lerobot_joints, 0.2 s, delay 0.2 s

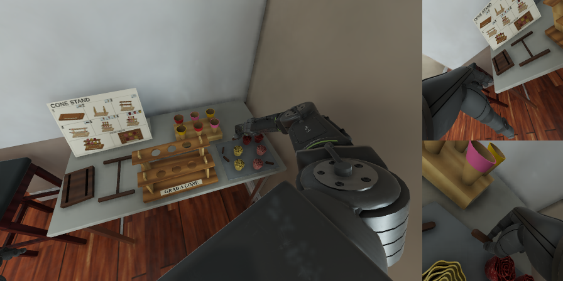R joints 55 53 -109 51 47 -8 68, 521 -509 53, -1 0 -100, 95 -31 0, 0, tips 12 30 104, 13 47 106, 5 37 55, -8 33 50, -18 33 45. L joints -32 56 18 134 40 -65 30, 377 349 262, 0 0 -100, -100 0 0, 81, tips 13 10 103, 18 -89 104, 3 -89 105, -11 -90 102, -24 -88 86. Torso joints 931. Base. Head -34 52. Camera 115 -43 775, 51 -35 -78, -57 -82 0
{"right_j1.pos": 55.2, "right_j2.pos": 53.4, "right_j3.pos": -109.2, "right_j4.pos": 50.7, "right_j5.pos": 47.4, "right_j6.pos": -8.4, "right_j7.pos": 67.9, "right_grip.pos": 0, "right_thumb_x.pos": 12.2, "right_thumb_y.pos": 29.8, "right_thumb_z.pos": 104.3, "right_index_x.pos": 13.4, "right_index_y.pos": 47.2, "right_index_z.pos": 105.8, "right_middle_x.pos": 5.4, "right_middle_y.pos": 37.1, "right_middle_z.pos": 55.3, "right_ring_x.pos": -8.4, "right_ring_y.pos": 33.5, "right_ring_z.pos": 50.4, "right_little_x.pos": -18.0, "right_little_y.pos": 33.4, "right_little_z.pos": 45.2, "left_j1.pos": -31.7, "left_j2.pos": 56.1, "left_j3.pos": 18.4, "left_j4.pos": 133.6, "left_j5.pos": 40.1, "left_j6.pos": -64.5, "left_j7.pos": 29.5, "left_grip.pos": 100, "left_thumb_x.pos": 12.6, "left_thumb_y.pos": 10.3, "left_thumb_z.pos": 103.3, "left_index_x.pos": 17.7, "left_index_y.pos": -89.0, "left_index_z.pos": 104.3, "left_middle_x.pos": 3.4, "left_middle_y.pos": -89.5, "left_middle_z.pos": 105.3, "left_ring_x.pos": -10.6, "left_ring_y.pos": -90.1, "left_ring_z.pos": 102.1, "left_little_x.pos": -23.7, "left_little_y.pos": -87.8, "left_little_z.pos": 85.8, "t1.pos": 931.2, "forward.pos": 0.0, "left.pos": 0.0, "turn_left.pos": 0.0, "pan.pos": -34.5, "tilt.pos": 51.5}

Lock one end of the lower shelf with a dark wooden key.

{"right_j1.pos": 55.0, "right_j2.pos": 61.2, "right_j3.pos": -101.1, "right_j4.pos": 65.9, "right_j5.pos": 37.1, "right_j6.pos": -17.8, "right_j7.pos": 72.3, "right_grip.pos": 0, "right_thumb_x.pos": 13.6, "right_thumb_y.pos": 42.2, "right_thumb_z.pos": 99.6, "right_index_x.pos": 15.4, "right_index_y.pos": 34.3, "right_index_z.pos": 100.8, "right_middle_x.pos": 5.4, "right_middle_y.pos": 37.6, "right_middle_z.pos": 53.1, "right_ring_x.pos": -8.4, "right_ring_y.pos": 34.6, "right_ring_z.pos": 48.2, "right_little_x.pos": -18.0, "right_little_y.pos": 34.4, "right_little_z.pos": 43.6, "left_j1.pos": -31.9, "left_j2.pos": 56.0, "left_j3.pos": 18.7, "left_j4.pos": 133.8, "left_j5.pos": 40.1, "left_j6.pos": -64.5, "left_j7.pos": 29.5, "left_grip.pos": 100, "left_thumb_x.pos": 12.6, "left_thumb_y.pos": 10.3, "left_thumb_z.pos": 103.3, "left_index_x.pos": 17.8, "left_index_y.pos": -89.0, "left_index_z.pos": 104.3, "left_middle_x.pos": 3.4, "left_middle_y.pos": -89.5, "left_middle_z.pos": 105.3, "left_ring_x.pos": -10.6, "left_ring_y.pos": -90.1, "left_ring_z.pos": 102.1, "left_little_x.pos": -23.7, "left_little_y.pos": -87.8, "left_little_z.pos": 85.8, "t1.pos": 931.0, "forward.pos": 0.0, "left.pos": 0.0, "turn_left.pos": 0.0, "pan.pos": -34.3, "tilt.pos": 51.6}
